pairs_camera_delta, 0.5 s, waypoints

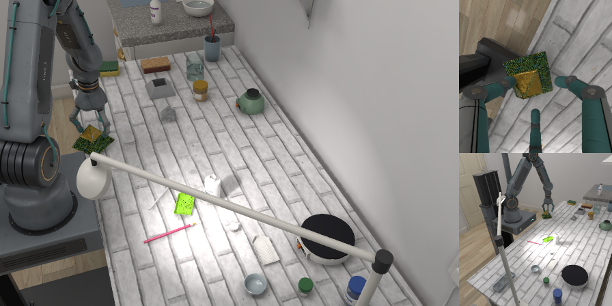R -426 -84 1442, -7 74 67, 94 -17 29, 73, tips 0 -44 147, 38 22 147, -39 22 146. Camera 1003, 4 -73 -68

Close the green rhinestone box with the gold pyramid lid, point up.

position x=+4 y=+0 z=+1 grip=-1 thumb thumb_x=+0 thumb_y=+0 thumb_z=+0 index index_x=+0 index_y=+0 index_z=+0 middle middle_x=+0 middle_y=+1 middle_z=+0
